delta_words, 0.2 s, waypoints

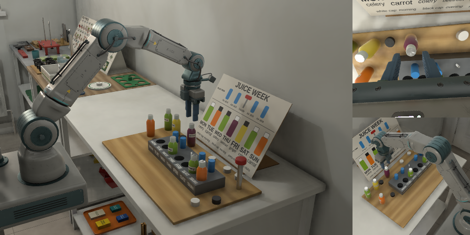R 67 592 1437, 1 100 0, 50 -1 -87, 40. Base. Camera 1576, 0 38 92, 100 -1 0

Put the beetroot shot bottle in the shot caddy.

R down 8 open 3
